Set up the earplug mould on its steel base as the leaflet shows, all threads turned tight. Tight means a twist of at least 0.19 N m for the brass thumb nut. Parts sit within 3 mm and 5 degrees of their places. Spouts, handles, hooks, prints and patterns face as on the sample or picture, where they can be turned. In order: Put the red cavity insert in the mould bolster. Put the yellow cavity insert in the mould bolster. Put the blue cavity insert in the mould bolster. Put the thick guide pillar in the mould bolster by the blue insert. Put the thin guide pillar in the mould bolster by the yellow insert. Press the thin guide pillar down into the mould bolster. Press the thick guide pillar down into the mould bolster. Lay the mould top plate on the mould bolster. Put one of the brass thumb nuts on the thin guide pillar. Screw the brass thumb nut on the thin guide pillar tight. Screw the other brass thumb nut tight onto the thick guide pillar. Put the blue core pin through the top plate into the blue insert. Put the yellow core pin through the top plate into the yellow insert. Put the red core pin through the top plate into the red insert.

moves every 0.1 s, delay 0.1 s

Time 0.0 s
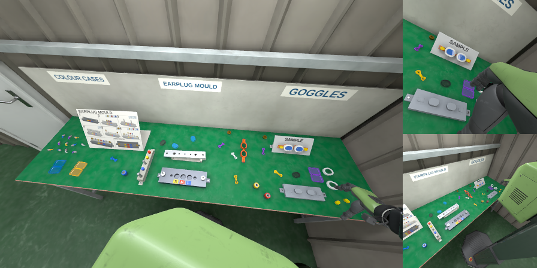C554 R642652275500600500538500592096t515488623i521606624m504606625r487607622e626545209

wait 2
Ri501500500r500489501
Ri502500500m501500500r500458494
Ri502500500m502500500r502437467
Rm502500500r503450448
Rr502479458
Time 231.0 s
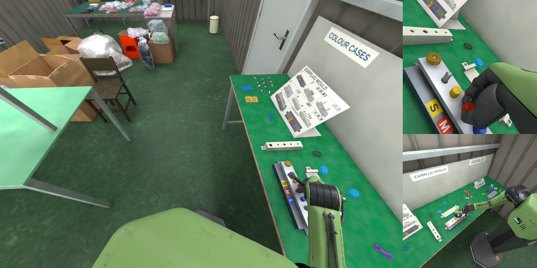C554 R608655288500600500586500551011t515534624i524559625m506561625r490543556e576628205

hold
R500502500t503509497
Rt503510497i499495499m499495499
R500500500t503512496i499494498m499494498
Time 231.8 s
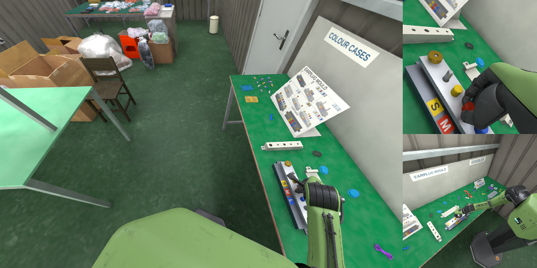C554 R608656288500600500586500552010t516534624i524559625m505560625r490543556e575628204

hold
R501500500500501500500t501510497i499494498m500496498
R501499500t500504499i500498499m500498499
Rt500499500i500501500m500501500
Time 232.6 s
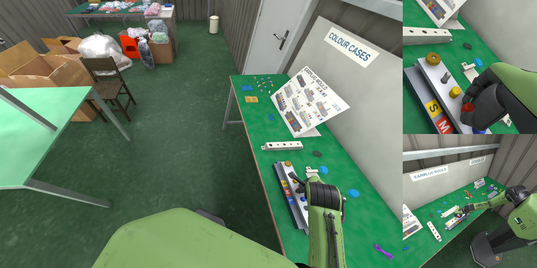C554 R608654288500600500587500550016t515531624i524561625m505563625r490543556e576628205

R499480500503495495500t500497500i500504500r500499505
R498477499504492493500m501502500r500499506
R499475498506490491500r500499506
R499473498508489490500r500499505
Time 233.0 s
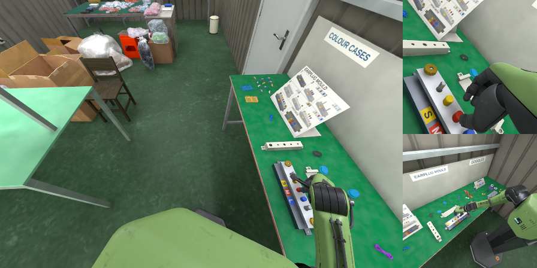C554 R608643287510599507580487558024t515528624i524566625m506567625r490541563e581625199

R499473499508489490500
R498476499507490492500
R498480499506491493500
R499486500505493495500
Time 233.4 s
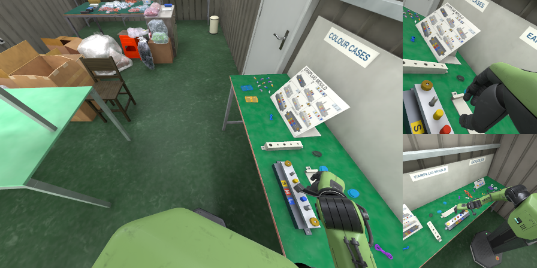C554 R608634287520596519570472566024t515528624i524566625m506567625r490540566e587618192

R499491500503496498500
R499496500
hold
R500500500500500500500
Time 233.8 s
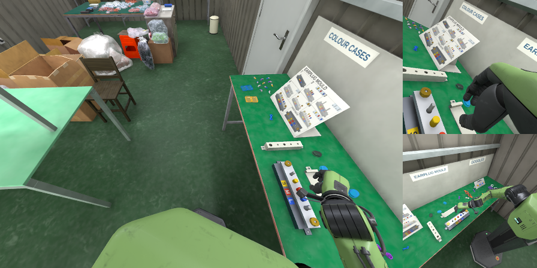C554 R608630287522595524565468569024t515528624i524566625m506567625r490540566e593612188

hold
R500500500
hold
hold
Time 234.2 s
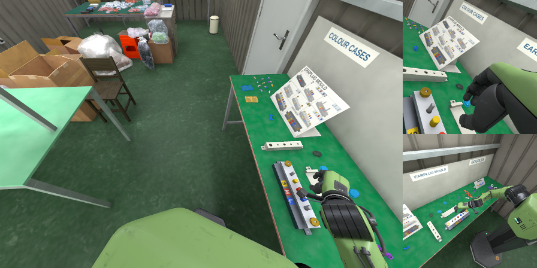C554 R608630287522595524565467569024t515528624i524566625m506567625r490540566e593611187

hold
hold
hold
hold
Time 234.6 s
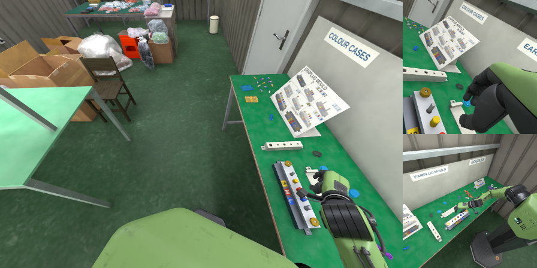C554 R608630287522595524565468569024t515528624i524566625m506567625r490540566e593611188

hold
hold
hold
hold
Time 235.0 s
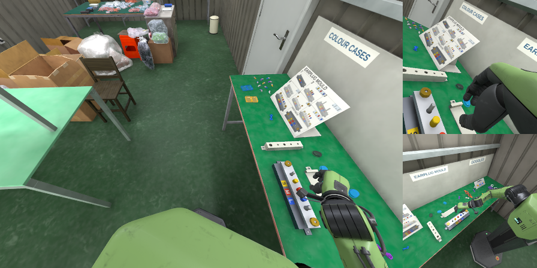C554 R608630287522595524565468569024t515528624i524566625m506567625r490540566e593611187

done
